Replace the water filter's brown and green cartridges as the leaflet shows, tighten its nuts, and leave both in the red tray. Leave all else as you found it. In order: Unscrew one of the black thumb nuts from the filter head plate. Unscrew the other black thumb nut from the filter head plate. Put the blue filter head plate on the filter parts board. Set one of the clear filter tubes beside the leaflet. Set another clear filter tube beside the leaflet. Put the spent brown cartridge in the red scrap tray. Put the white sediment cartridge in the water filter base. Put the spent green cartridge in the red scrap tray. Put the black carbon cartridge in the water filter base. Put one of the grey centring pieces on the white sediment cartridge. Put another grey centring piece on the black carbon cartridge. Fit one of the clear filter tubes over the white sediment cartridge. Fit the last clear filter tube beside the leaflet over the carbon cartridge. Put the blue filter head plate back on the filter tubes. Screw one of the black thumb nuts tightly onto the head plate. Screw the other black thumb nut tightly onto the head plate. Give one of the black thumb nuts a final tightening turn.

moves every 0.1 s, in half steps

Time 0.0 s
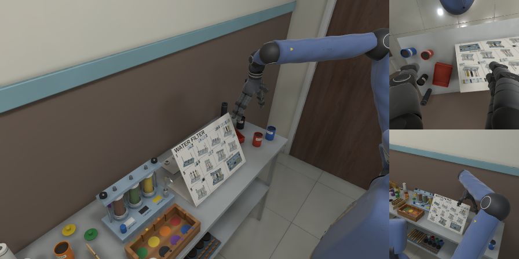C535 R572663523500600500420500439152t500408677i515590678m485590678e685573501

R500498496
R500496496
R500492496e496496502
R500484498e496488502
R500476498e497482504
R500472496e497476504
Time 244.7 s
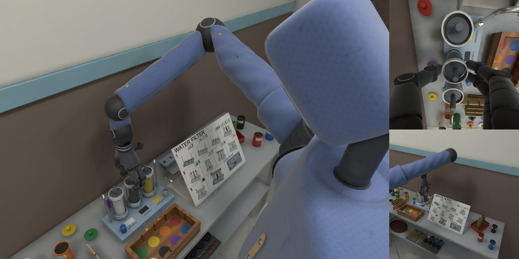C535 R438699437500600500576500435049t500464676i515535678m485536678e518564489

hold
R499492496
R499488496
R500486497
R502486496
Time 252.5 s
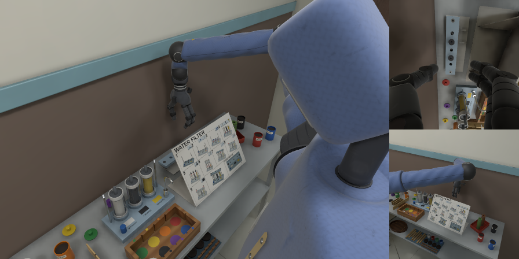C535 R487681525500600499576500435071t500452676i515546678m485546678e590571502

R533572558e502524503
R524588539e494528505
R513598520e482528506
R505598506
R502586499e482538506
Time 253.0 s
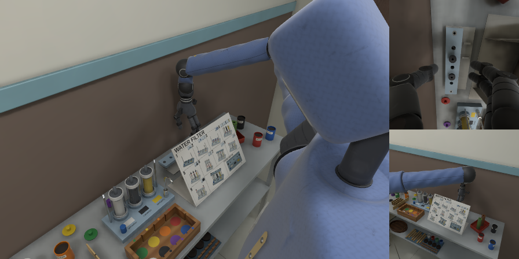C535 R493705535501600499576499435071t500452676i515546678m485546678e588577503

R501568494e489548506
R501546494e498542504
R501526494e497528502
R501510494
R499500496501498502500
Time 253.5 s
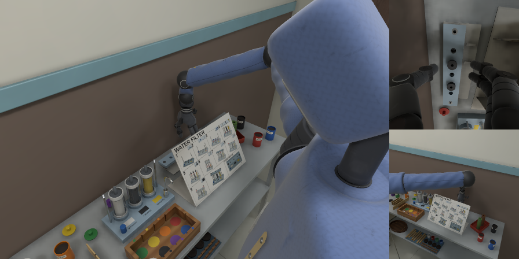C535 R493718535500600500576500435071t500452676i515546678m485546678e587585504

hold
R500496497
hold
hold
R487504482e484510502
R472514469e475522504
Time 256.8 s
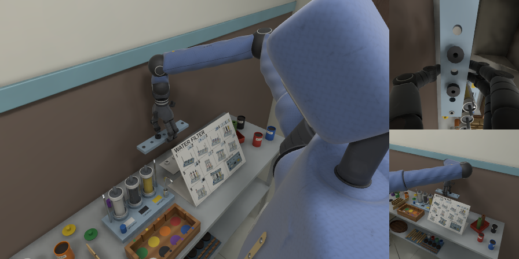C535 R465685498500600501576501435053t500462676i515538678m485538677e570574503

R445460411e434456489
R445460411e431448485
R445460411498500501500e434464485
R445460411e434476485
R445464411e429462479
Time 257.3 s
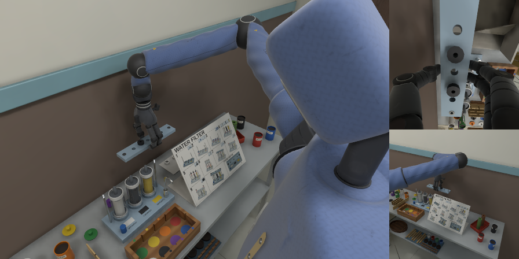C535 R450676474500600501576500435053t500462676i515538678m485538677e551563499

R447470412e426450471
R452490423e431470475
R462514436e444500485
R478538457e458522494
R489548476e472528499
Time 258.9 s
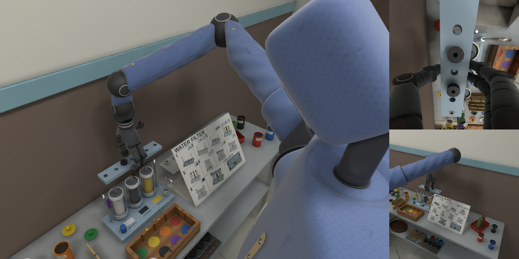C535 R437684452500600500576500435053t500462676i515538678m485538677e530561493

R503498440
R503498438
R502498443e474498489
R502500456
R502504473
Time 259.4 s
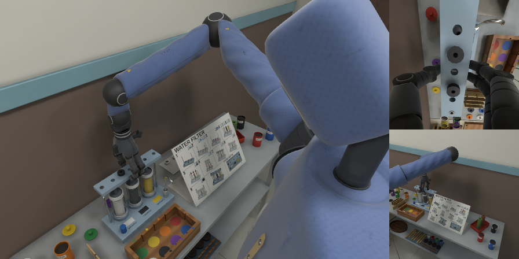C535 R438685438500600500576500435053t500462676i515538678m485538677e524560491

R504508485
hold
hold
hold
hold
R500496497
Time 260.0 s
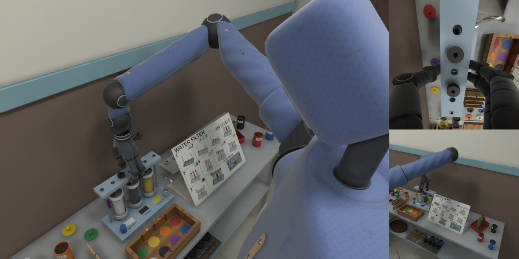C535 R438687437500600500576500435053t500462676i515538678m485538677e523561491

R499500496
R501502494
R502504496
R502506499
R502508499
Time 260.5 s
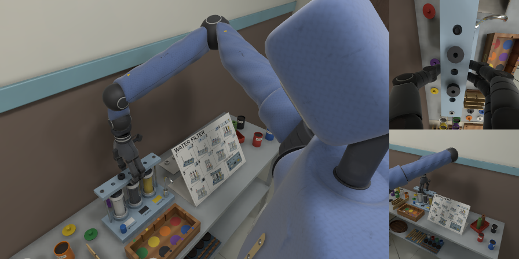C535 R438689437500600500576500435053t500462676i515538678m485538677e522562491

R502504496
hold
hold
R500496497
R500500497
R500502497
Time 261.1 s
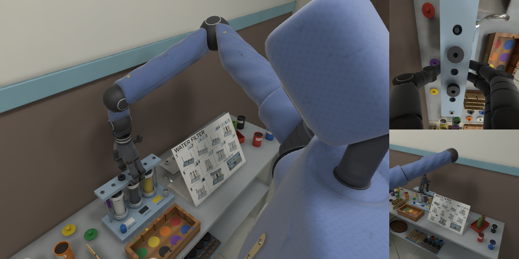C535 R438690437500600500576500435053t500462676i515538678m485538677e522563491

R500504497
R502504496
R502504496
R500502497
R500500497
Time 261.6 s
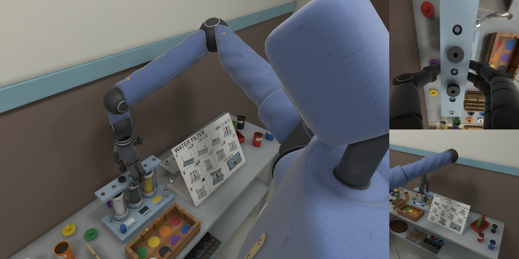C535 R438693437500600500576500435053t500462676i515538678m485538677e521564491

R500500497
hold
R500500497
hold
R502500496
R500496497
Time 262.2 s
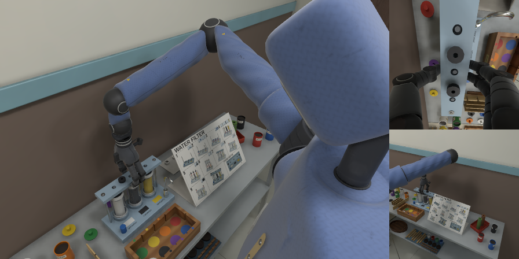C535 R438693437500600500576500435053t500462676i515538678m485538677e521565491

hold
hold
R502496496
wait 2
R502494496
R502492496
R499492496
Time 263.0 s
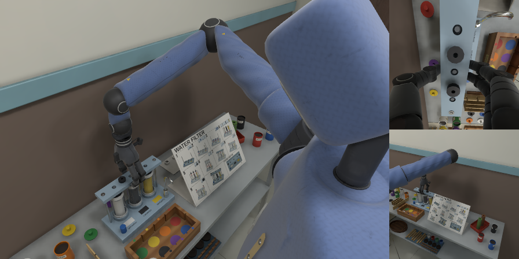C535 R438693437500600500576500435053t500462676i515538678m485538677e521565491

R499496496
R499500496
R499500496
R500500497
R500502497
R500504497
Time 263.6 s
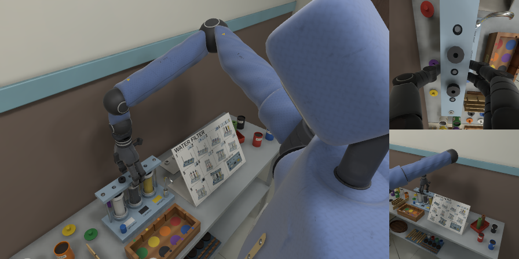C535 R438693437500600500576500435053t500462676i515538678m485538677e521565491

R500496497
hold
hold
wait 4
R502494496
R502492496
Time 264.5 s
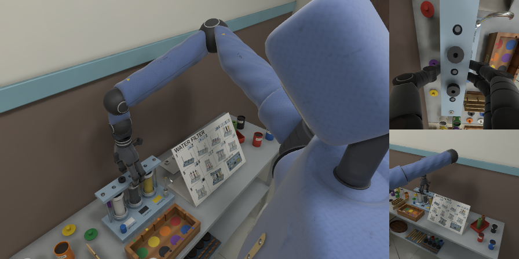C535 R438693437500600500576500435053t500462676i515538678m485538677e521565491

R502494496
R500498497
R500500497
R500500497
R502502496
R502504496
R500496497
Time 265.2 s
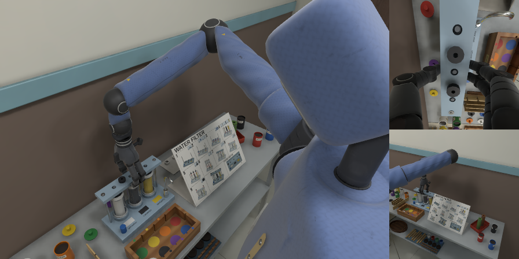C535 R438693437500600500576500435053t500462676i515538678m485538677e521565491

hold
hold
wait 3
R502496496
R503494498
R503492498
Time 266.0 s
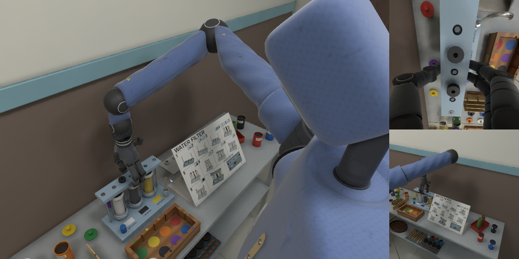C535 R438693437500600500576500435053t500462676i515538678m485538677e521565491

R502494499
hold
R500500497
R500500497
R502500496
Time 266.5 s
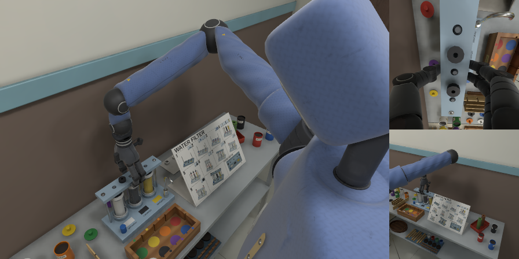C535 R438693438500600500576500435053t500462676i515538678m485538677e521566491

R502500496
R502504496
R500506497
R500506497
R500504497
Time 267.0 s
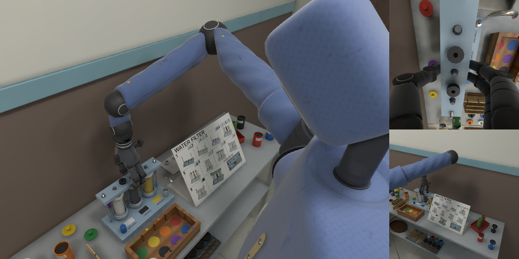C535 R438696437500600500576500435053t500462676i515538678m485538677e521567491

R502504496
R502504496
R502506499
R502506499
R500496497
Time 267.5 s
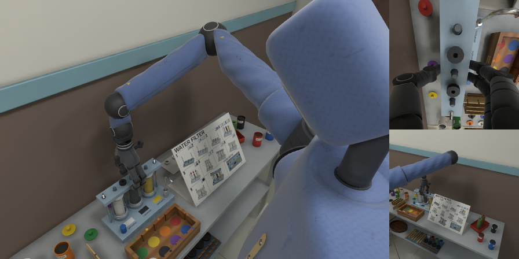C535 R438697437500600500576500435053t500462676i515538678m485538677e520568491

hold
hold
R503496498
hold
hold
hold
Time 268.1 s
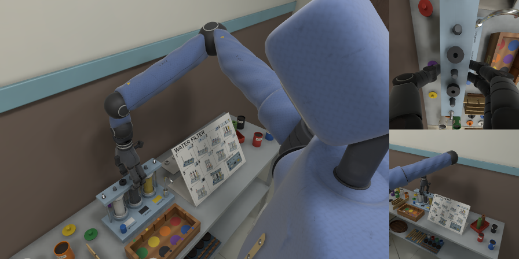C535 R438697437500600500576500435053t500462676i515538678m485538677e521568491

Rt500514497i500488498m500488498
R500494497t500505499i500496499m500496499
R500490497t500499500i500501500m500501500
R502488496t500498500i500502500m500502500
R502486496t500497500i500503500m500503500
R500482497t500497500i500504500m500504500
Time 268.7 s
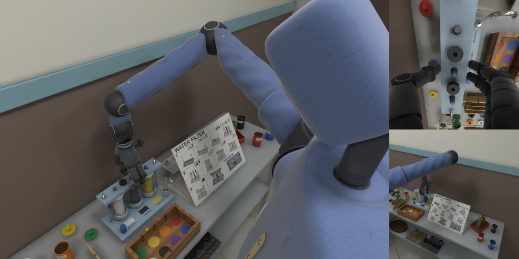C535 R438695437500600500576500435060t500458676i515541678m485541678e521567491

R500466497t500495500i500504500m500504500
R502446499i500503500
R506436505
R511436512t500504500i500496500m500496500e527470502
R522458523t500512500i500488500m500489500e536480508
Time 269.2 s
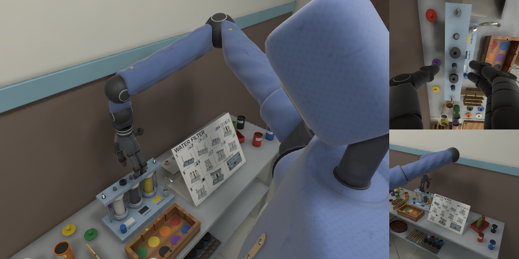C535 R440681440499600500576501435062t500457676i515542678m485542678e526561492

R527480532m500489500
R523498528t500511500i500488500m500489500
R514502519t500501500i500499500m500499500
Rt500508498i500494498m500495499
R502498499t500504500i500496500m500496500
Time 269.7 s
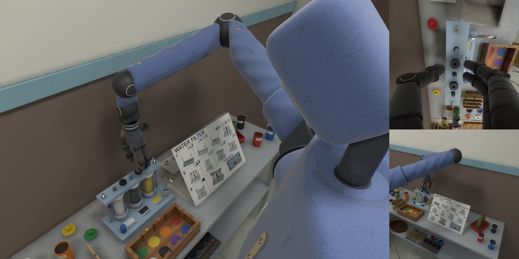C535 R444681446500600500576500435037t500470675i515529677m485530677e534561494

Rm500496501
Rt500498501i500502501m500501501
Rt500507499i500495499m500495499
Rt500501500i500499500m500498500
Rt500505499i500495499m500495499
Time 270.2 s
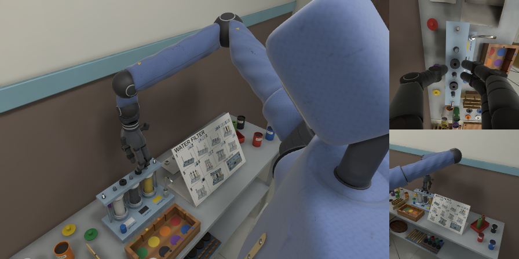C535 R444681446500600500576500435028t500475676i515525677m485526677e534561494

Rt500497501i500501501m500501501
R502500496t500500501i500499501m500499501
R502518496t500501500i500499500m500499500
R500538497t500501500i500499500m500498500
R502542499
R502534499t500503500i500496500m500496500
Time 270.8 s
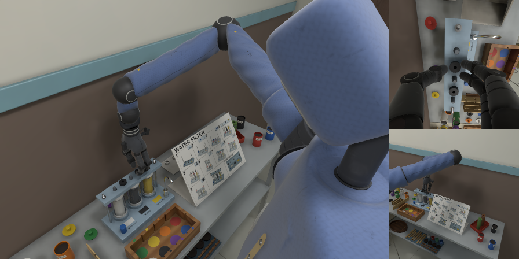C535 R444688446500600500576500435027t500475676i515524678m485524678e532565495

R502520496t500504500i500495500m500495500e496512501
R502508496i500495500m500495500e497502500
Rt500499500i500496500m500496500
Rt500502499i500499499m500499499
R500502497t500504499m500499499
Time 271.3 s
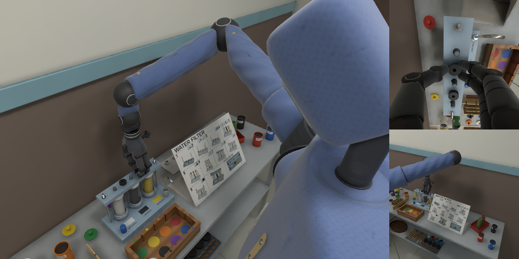C535 R444691446500600500576500435021t500476676i515519678m485520678e531565495

Rt500505499
R500496497t500504499i500499500m500498500
R502476496502498499500i500498500
R503452498502494499500
R508436501500478500500m500497499
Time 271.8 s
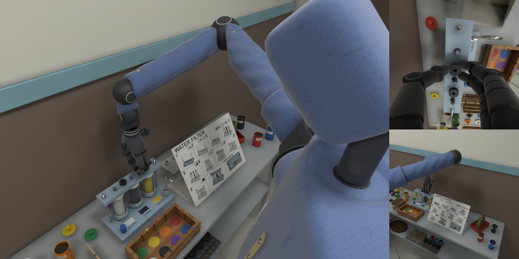C535 R444686446500600500577500437020t500478676i515520678m485520678e532563495

R515434506500456500500
R518452511500434500500e532474503
R520474517500420500500e530482503
R522492519500414500500e528492504
R523502518502412499500e528500507
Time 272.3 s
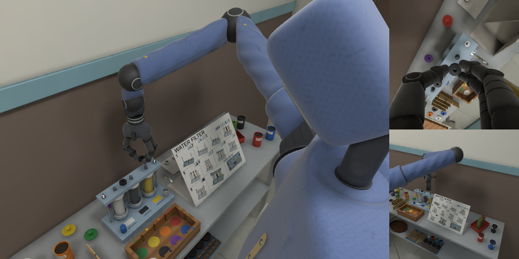C535 R449677450500600500600500494019t500478676i515520678m485520678e541557495

R525506516502412499500e526506508
R525508516500412500500e529504508
R523508518500412500500e532500509
R524508519500412500500e528504507
R524506519500412500500e526504505
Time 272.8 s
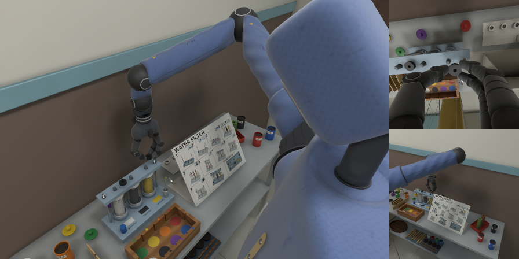C535 R455679455500600500577500564019t500478676i515520678m485520678e548557497

R523506518500410500500
R525508516500412500500
R522508516501416502500e526506505
R521506514501422502500e522502503
R517504510502440499500
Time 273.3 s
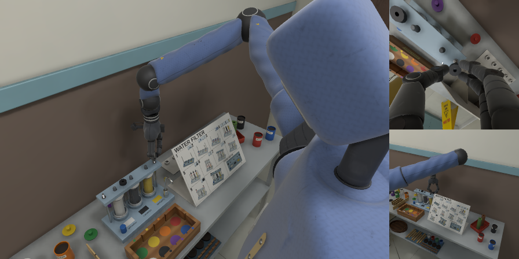C535 R461682461499600500498500600019t500478676i515520678m485520678e555557498

R512502506502460499500
R507500502500478500500
R504498499500492500500
Rt500502500
Rt500501500
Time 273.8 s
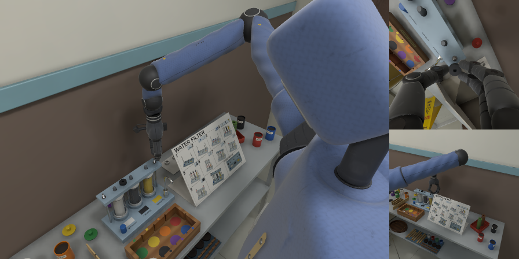C535 R463683463500600500478500598019t500478676i515520678m485520678e557557499

R499496496500500500500
hold
hold
hold
R499498496
R496500495
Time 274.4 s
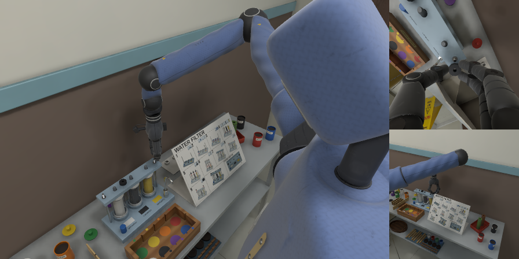C535 R463683462500600500478500598020t500477676i515519678m485520678e556557499

R494502495
R492502493
R492502493
R492502496
R492502496
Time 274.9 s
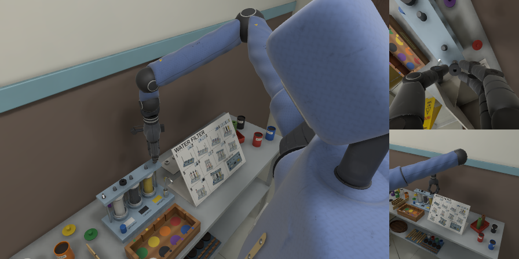C535 R460685462500600500478500598020t500477676i515519678m485520678e553557498

R492502493
R495502494
R498504497
R500506497
R502506496
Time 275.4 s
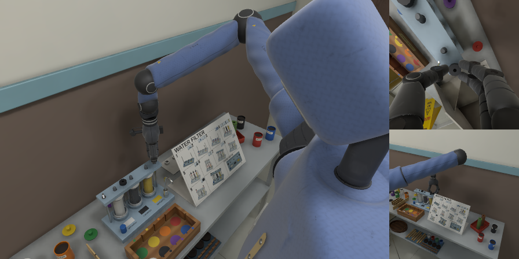C535 R459687462500600500478500598020t500477676i515519678m485520678e552558498

R502506496
R500506497
R500508497e502524506
R502506496e506530508
R502506496e505526506
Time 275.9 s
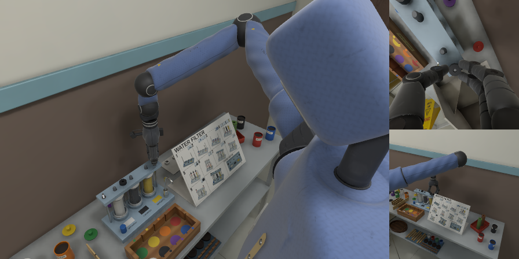C535 R459689462500600500478500598020t500477676i515519678m485520678e552562499

R500506497
R502496496t500502499m500498500
R502494496t500503499
hold
Rm500497499
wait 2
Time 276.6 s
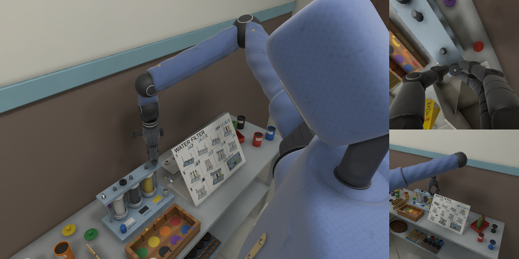C535 R459689462500600500478500598019t500478676i515519678m485520678e552563499

R499496496500538500500t500502500
R499496496500578500500t500505499i500497499m500496499e498510501
R499496496500592500500t500508497i500494498m500493498
R498496497500594500500t500510496i500492497m500491497
R498498497500596500500t500511496i500491497m500489497e500514503
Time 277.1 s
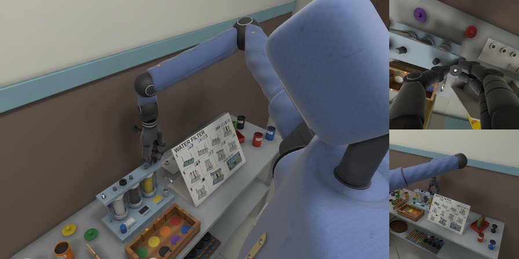C535 R459690462500600500550500587017t500480676i515519677m485520678e552565500

R499496498500598500500t500511496i500490497m500489496
R499496498500596500500m500489496
R500496497500596500500e501514502
R500496497500596500500t500511496
R500496497500596500500
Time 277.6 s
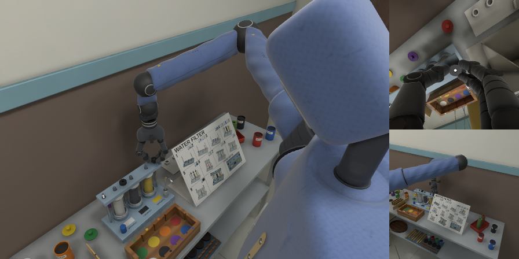C535 R458690462500600499599500514017t500480676i515518678m485519677e552568501

R500496497500596500500e501514502
R500496497502596499500
R500496497502598499500e502510503
R500496497501598502500
R500496497501596502500e507510502
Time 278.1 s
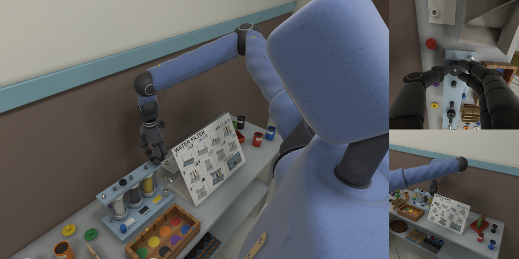C535 R459690463500600500577500436017t500480676i515518678m485519677e553571501

R502498496500596500500
R500498497500596500500
R500496497500596500500e508512504
R502496496500596500500
R501498494500596500500e504510502
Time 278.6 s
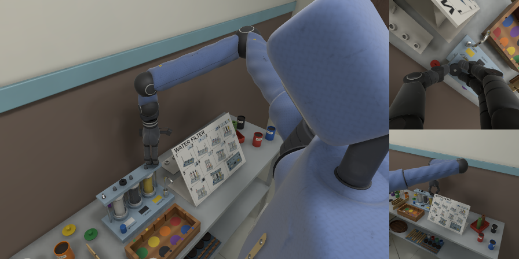C535 R459690463500600500488500401017t500479676i515518678m485519677e554574502

R499498496500594500500
R499496496500594500500e504508502
R501498494501594502500
R501498494501592502500
R499496496500592500500e501510502
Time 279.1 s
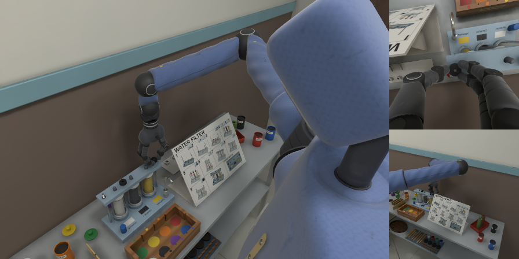C535 R460690462500600500415500447017t500479676i515517677m485519677e555576502

R499498496500592500500
R499498496500592500500e504508502
R499496496500592500500
R499498496500594500500
R499498496501594502500e504512502
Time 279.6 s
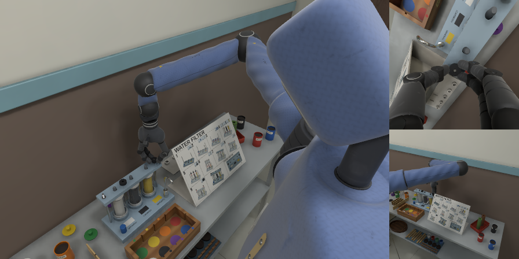C535 R460690462501600500405501531017t500479676i515517677m485518677e554578502

R499498496501592502500
R499498496500582500500t500508497i500495498m500494498e500504500
R499498496500552500500t500502500i500499500m500498500
R501498494500524500500t500499500i500501500m500501500e502490499
R502498496500508500500t500498500i500502500m500502500
